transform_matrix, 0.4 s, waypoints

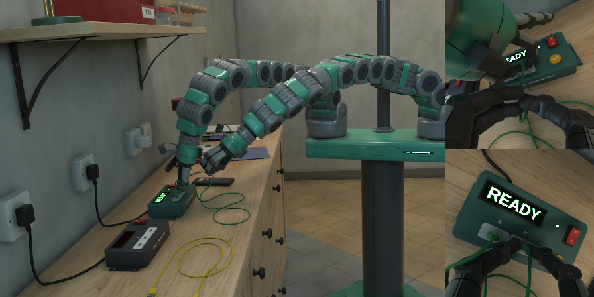R 819 -480 863, 3 -32 -95, -72 -67 20, 48, tips 0 -6 143, 12 103 128, -12 14 147. L 788 -401 907, 39 -68 -62, -88 -8 -47, 0, tips 0 7 130, 12 -3 130, -12 -2 132. Camera 1986 240 1279, -88 -42 -22, -42 91 -8
right matrix: 0.696 -0.718 0.028 0.819 -0.675 -0.666 -0.317 -0.480 0.247 0.202 -0.948 0.863; gripper: 0.048; thumb: 0.000 -0.006 0.143; index: 0.012 0.103 0.128; middle: -0.012 0.014 0.147
left matrix: -0.268 -0.881 0.391 0.788 -0.727 -0.081 -0.682 -0.401 0.632 -0.467 -0.619 0.907; gripper: 0.000; thumb: 0.000 0.007 0.130; index: 0.012 -0.003 0.130; middle: -0.012 -0.002 0.132

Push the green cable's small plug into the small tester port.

right matrix: 0.700 -0.713 0.019 0.820 -0.671 -0.667 -0.324 -0.478 0.244 0.214 -0.946 0.863; gripper: 0.033; thumb: 0.000 -0.002 0.141; middle: -0.012 0.005 0.144
left matrix: -0.260 -0.879 0.400 0.789 -0.730 -0.092 -0.678 -0.401 0.632 -0.468 -0.617 0.907; thumb: 0.000 0.005 0.128; index: 0.012 -0.002 0.129; middle: -0.012 0.002 0.129
